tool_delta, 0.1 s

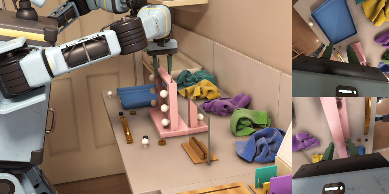R 42 382 1352, 0 100 0, -99 0 -17, 42. L -46 332 1582, 1 100 0, 87 -1 -50, 43. Base. Camera 586, -2 33 94, 100 6 0

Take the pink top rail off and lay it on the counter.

R500500500500500500460 L500500500
